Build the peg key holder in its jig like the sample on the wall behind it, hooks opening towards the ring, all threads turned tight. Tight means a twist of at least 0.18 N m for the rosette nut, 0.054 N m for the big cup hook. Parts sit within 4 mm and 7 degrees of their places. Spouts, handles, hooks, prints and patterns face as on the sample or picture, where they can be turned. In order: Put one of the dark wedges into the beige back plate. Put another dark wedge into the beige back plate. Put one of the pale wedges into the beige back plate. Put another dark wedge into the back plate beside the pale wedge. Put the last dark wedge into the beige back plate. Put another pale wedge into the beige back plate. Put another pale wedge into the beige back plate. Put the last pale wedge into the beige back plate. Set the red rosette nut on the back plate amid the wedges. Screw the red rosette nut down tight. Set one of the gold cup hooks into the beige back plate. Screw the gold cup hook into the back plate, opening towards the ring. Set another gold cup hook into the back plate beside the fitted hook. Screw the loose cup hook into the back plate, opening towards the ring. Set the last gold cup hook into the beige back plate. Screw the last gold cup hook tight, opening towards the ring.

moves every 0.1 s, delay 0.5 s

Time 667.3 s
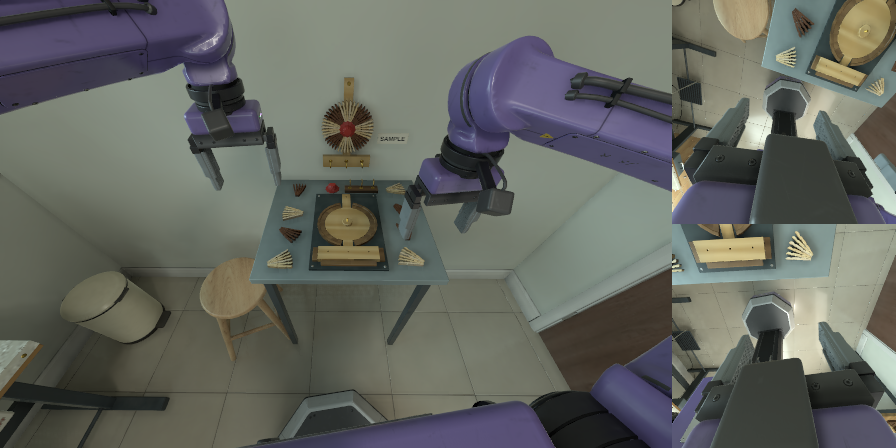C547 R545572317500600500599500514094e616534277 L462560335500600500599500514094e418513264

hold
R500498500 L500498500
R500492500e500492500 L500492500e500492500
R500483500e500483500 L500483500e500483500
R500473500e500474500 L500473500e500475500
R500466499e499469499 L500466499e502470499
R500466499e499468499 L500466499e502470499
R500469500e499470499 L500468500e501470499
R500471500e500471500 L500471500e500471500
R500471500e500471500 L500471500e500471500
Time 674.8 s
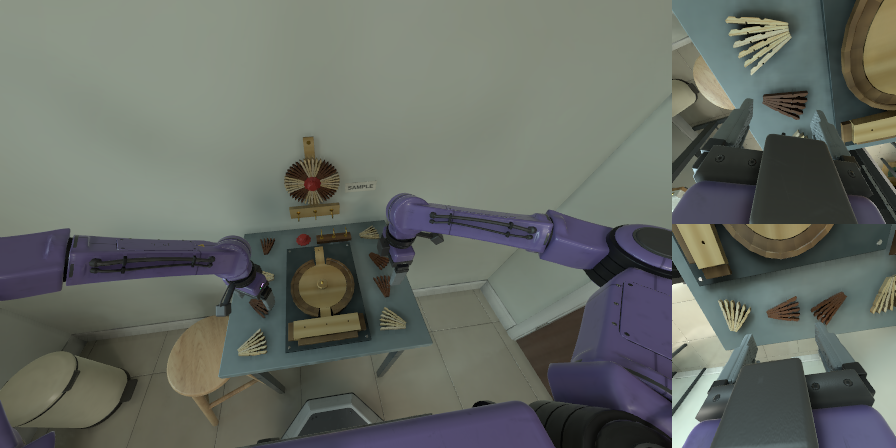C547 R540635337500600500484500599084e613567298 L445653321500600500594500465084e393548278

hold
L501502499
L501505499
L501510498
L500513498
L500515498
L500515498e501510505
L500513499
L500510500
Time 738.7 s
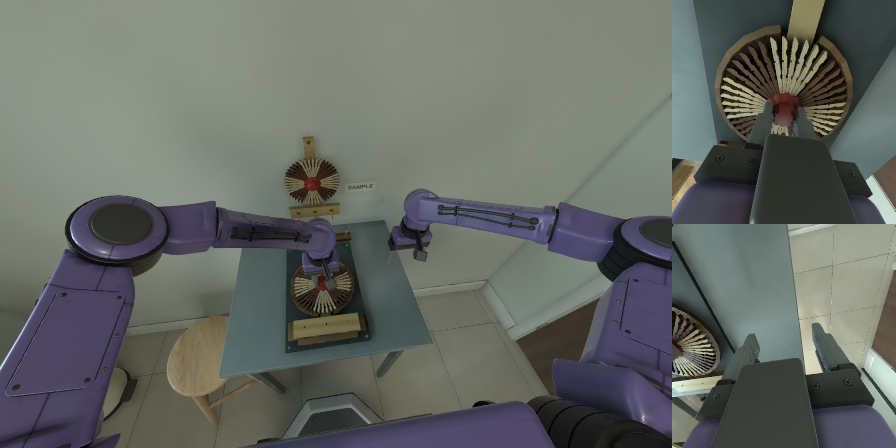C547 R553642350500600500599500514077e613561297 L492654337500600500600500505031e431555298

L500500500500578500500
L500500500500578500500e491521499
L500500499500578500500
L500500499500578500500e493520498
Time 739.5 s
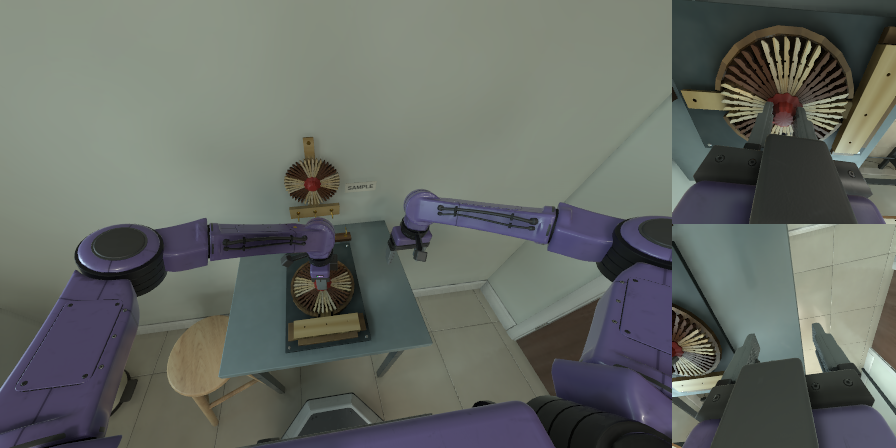C547 R553642350500600500599500514077e613561297 L492654337500600500491500400031e423569299

L500500500500578500500
L500500500500577500500e496517497
L500500500500569500500
L500500500500557500500
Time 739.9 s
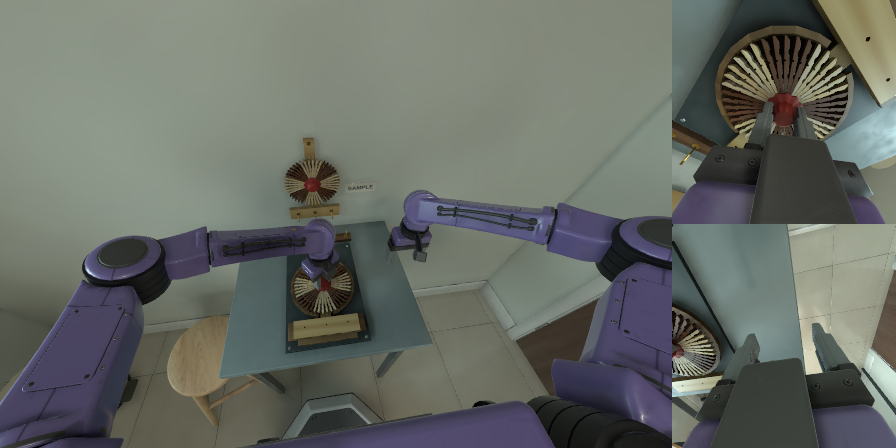C547 R553643350500600500599500514077e613562297 L492655337500600500419500441031e421575298

L499500500500538500500e498509498
L499500500500520500513
hold
L500500500
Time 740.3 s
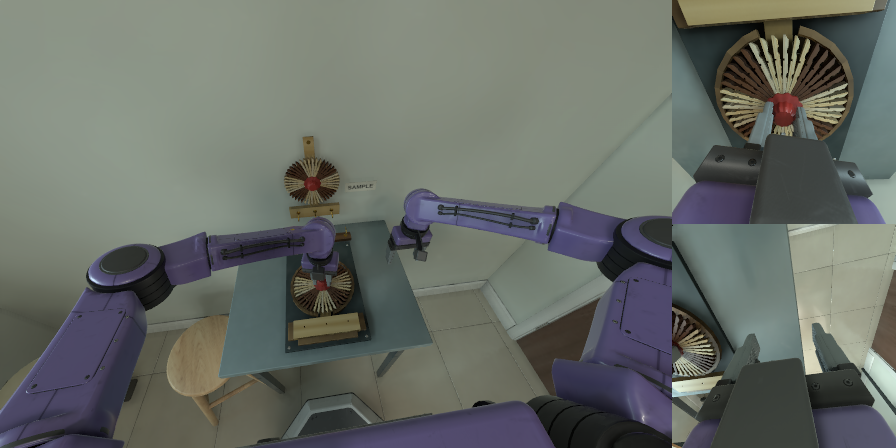C547 R553642350500600500599500514077e613561297 L492654337500600500402500521031e420580297

hold
L500500499500498500500
L500500499500486500500
L500500500500470500500
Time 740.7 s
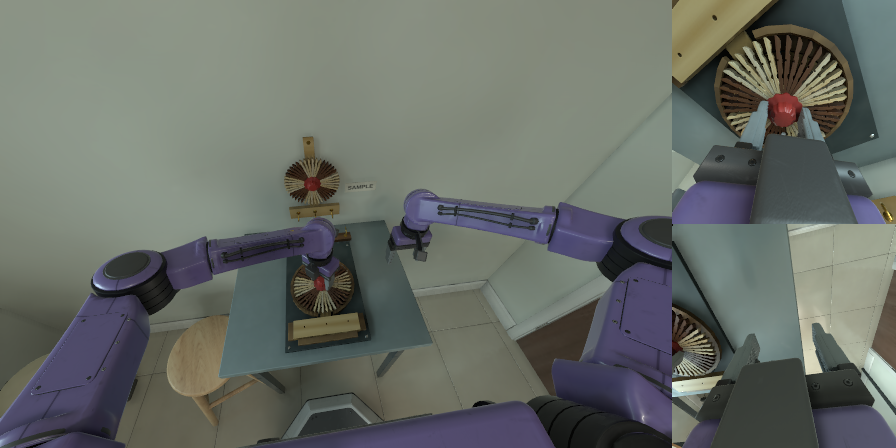C547 R553642350500600500599500514077e613561297 L491654337500600500419500559044e419583297

L500500500500450500500e502490502
L500500500500435500500
L500500500500426500500e502486502
L500499500500422500500
L500499500500421500500e503486502
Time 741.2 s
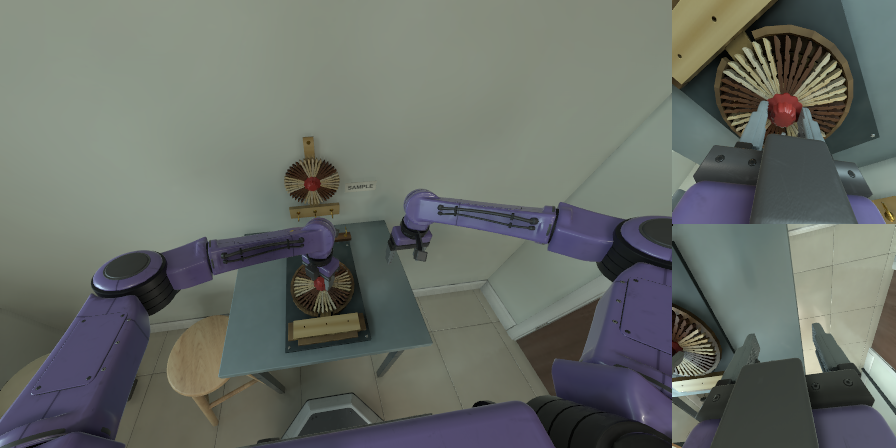C547 R553642350500600500599500514077e613561297 L491654337500600500418500557044e419583297

L500499500500420500500
L500500500500420500500e505484502
L500500499500420500500
L500500500500420500500e505483501
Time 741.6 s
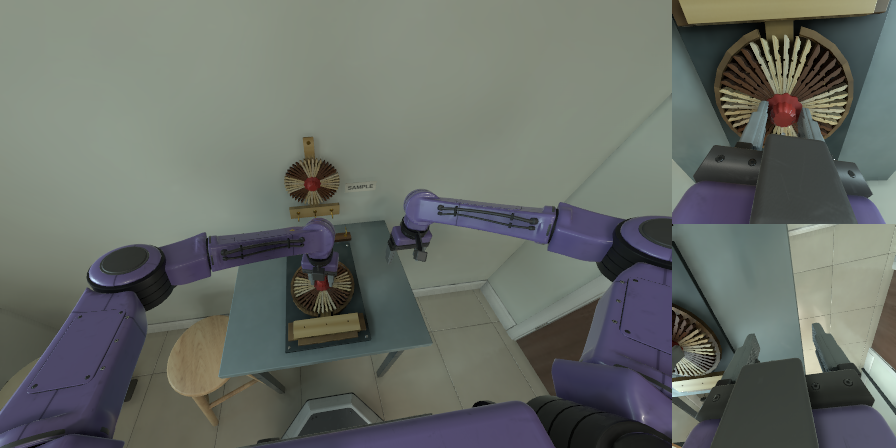C547 R553642350500600500599500514077e613561297 L491654337500600500400500499044e420579298

L500499500500420500500
L500499500500420500500e508482501
L500500500500420500500
L500500500500420500500e510479500
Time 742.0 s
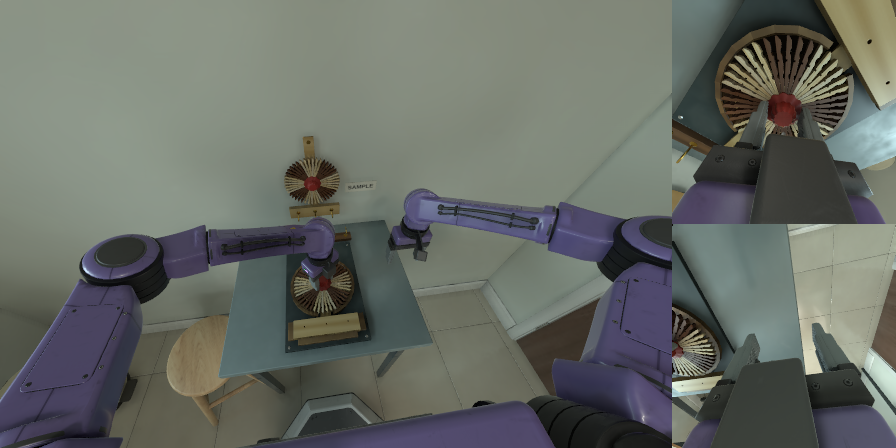C547 R553642350500600500599500514077e613561297 L492654337500600500436500423044e421573298

L500500500500420500500
L499499500500420500500e512478499
L499499500500420500500
L499499500500420500500e514479498
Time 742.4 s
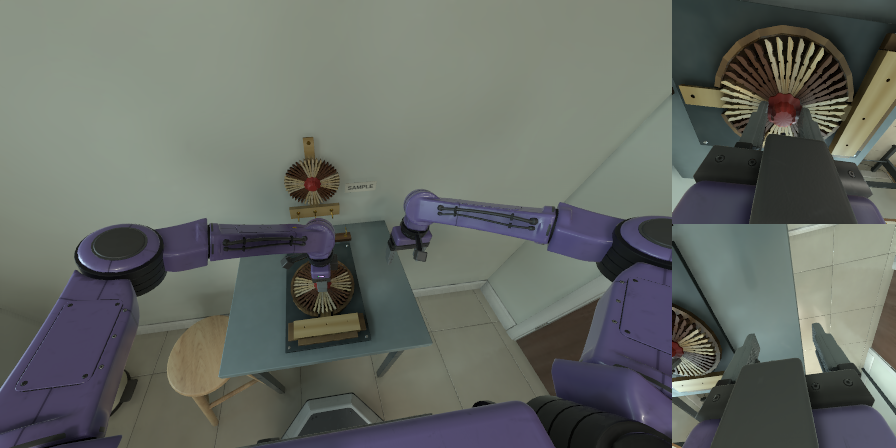C547 R553642350500600500599500514077e613561297 L492654337500600500518500402044e423568299

L500500500500420500500
L500500500500420499500e517479497
L500500500500420500500
L500499500500420500500e521479495
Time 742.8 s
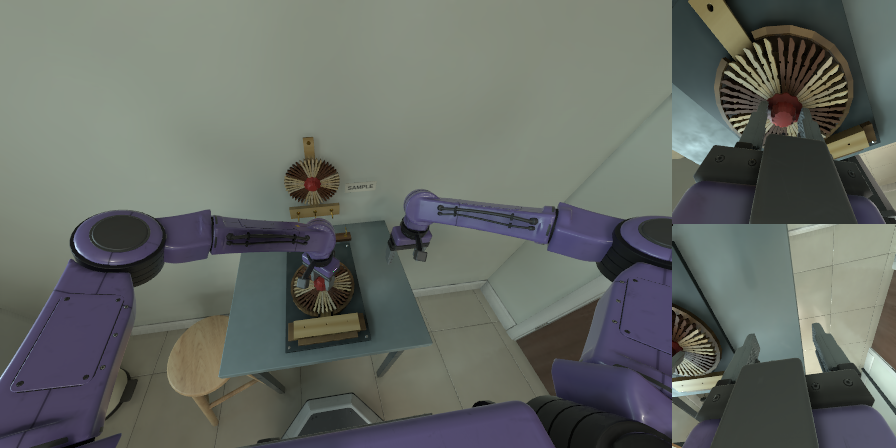C547 R553642350500600500599500514077e613561297 L492654337500600500587500451044e427561299

L500499500500421500500
L500499500501429500500e521482494
L500500500501441500500
L499500500500461500500e516488495
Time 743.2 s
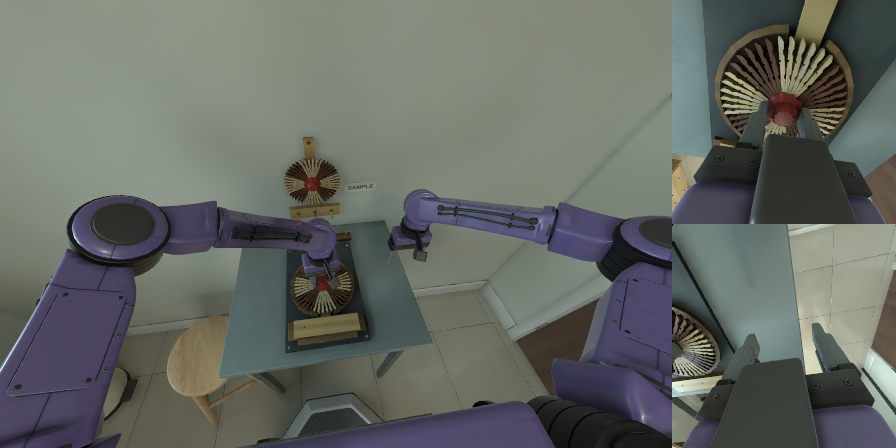C547 R553642350500600500599500514077e613561297 L492654337500600500594500535044e433554298

L499500500500479500460
L500499501500492500460
L500500500500498500468
hold
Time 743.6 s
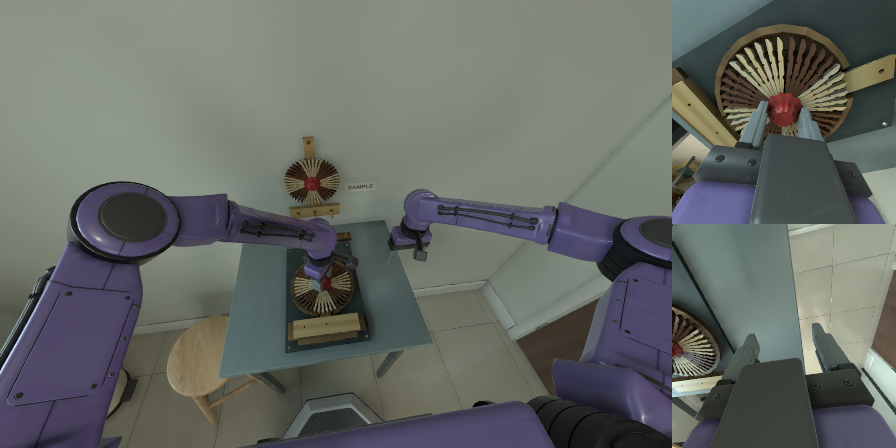C547 R553642350500600500599500514077e613561297 L492654337500600500534500594044e440547296

hold
hold
L500500500500515500500
L500500500500530500500
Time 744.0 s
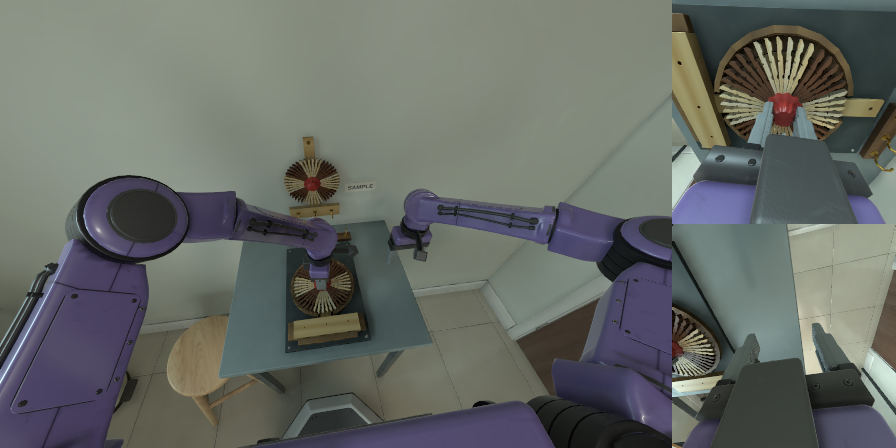C547 R553642350500600500599500514077e613561297 L491654337500600500501500600031e444544295

L500500500500550500500e482512505
L500500500500563500500
L500500500500572500500e474522507
L500500500500576500500
L500500500500578500500e475524505
L500500500500578500500
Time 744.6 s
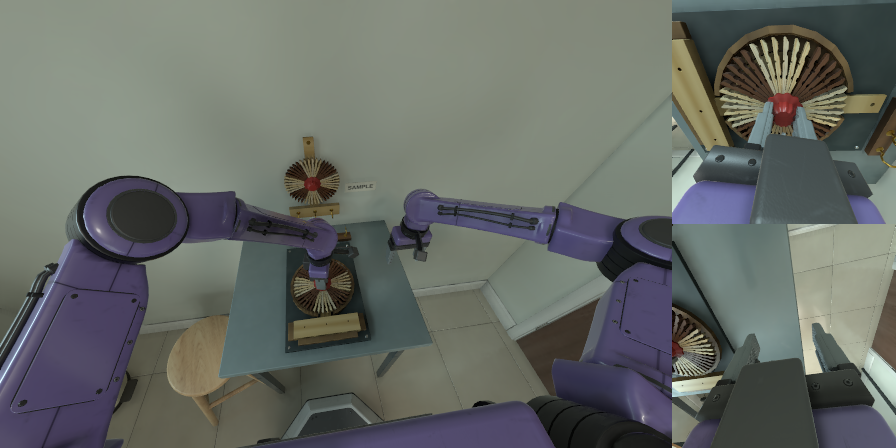C547 R553642350500600500599500514077e613561297 L492654337500600500513500599031e443544296

L500500500500578500500e481524504
L499500500500578500500
L499500500500578500500e483523502
L499500499500578500500e486524502
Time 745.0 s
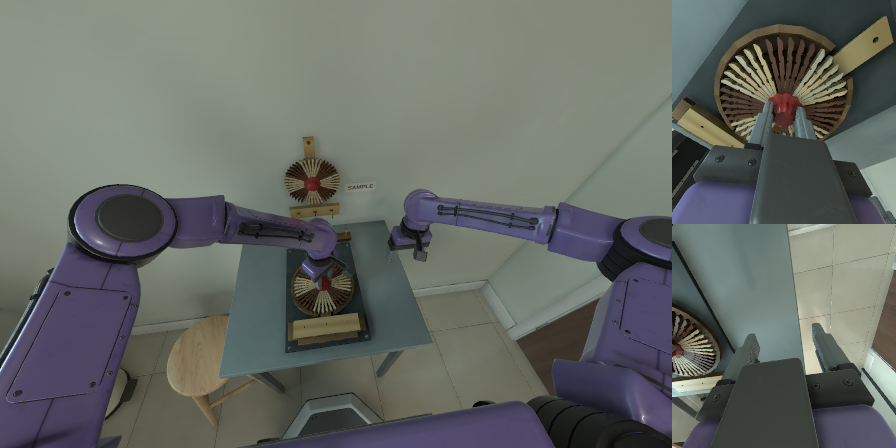C547 R553642350500600500599500514077e613561297 L492654337500600500575500566031e436550297

L500500499500578500500
L500500499500578500500e487523500
L500500500500578500500
L500500500500578500500e492521500
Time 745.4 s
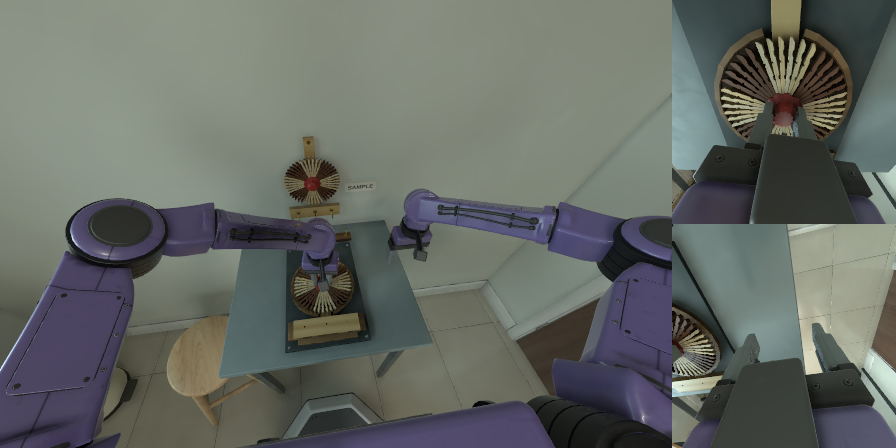C547 R553642350500600500599500514077e613561297 L492654337500600500599500486031e430557299

L500500500500578500500e493522500
L500500500500578500500
L500500500500578500500e493519498
L499500500500578500500e494519498
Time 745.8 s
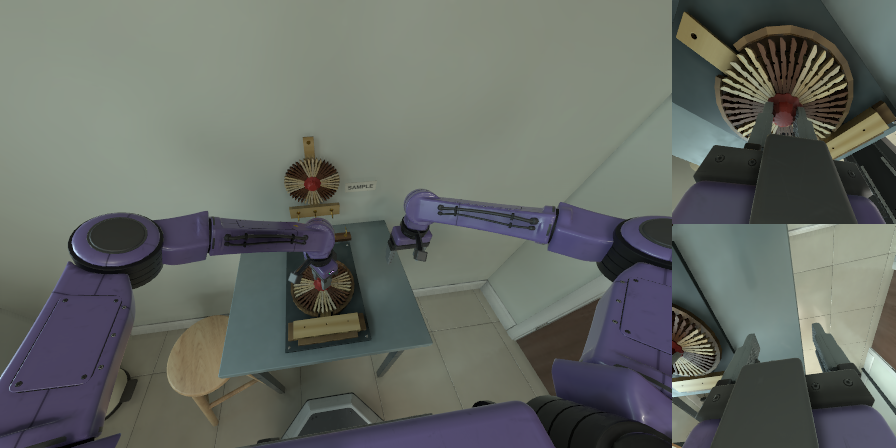C547 R553642350500600500599500514077e613561297 L492654337500600500555500416031e425564299

L500500499500578500500
L500500500500578500500e494519497
L500500500500578500500
L500500500500577500500e496518497
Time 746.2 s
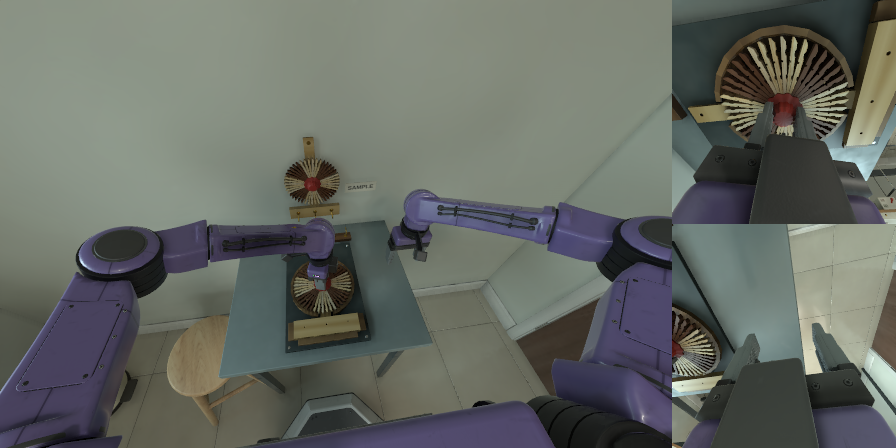C547 R553642350500600500599500514077e613561297 L492655337500600500473500404031e422571299

L500500500500569500500
L500500500500557500500
L500500500500538500500
hold
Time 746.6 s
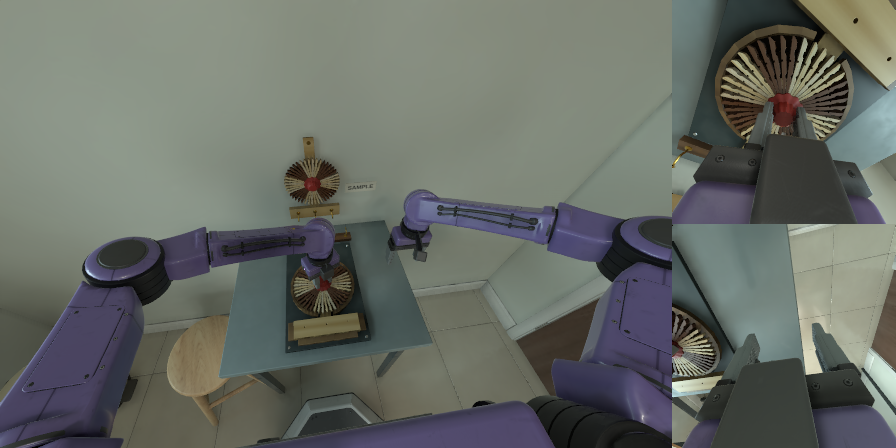C547 R553642350500600500599500514077e613561297 L492654337500600500410500457031e421576298

L499500500500510500500
hold
hold
hold
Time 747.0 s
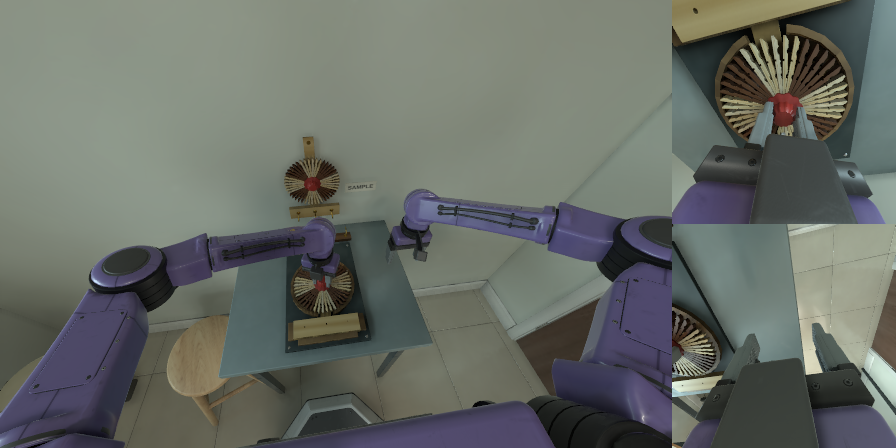C547 R553642350500600500599500514077e613561297 L492654337500600500405500532031e420581297

hold
L499500500500502500512
hold
L500500499
